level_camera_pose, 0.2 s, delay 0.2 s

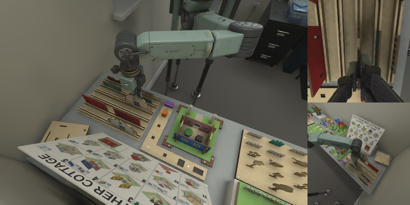R -80 523 382, 0 100 0, 43 0 90, 3. Base. Camera 621, 0 83 55, 100 1 0
R480631345500600500543500590003 B500500500

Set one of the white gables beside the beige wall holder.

R480633345500600501543499590000
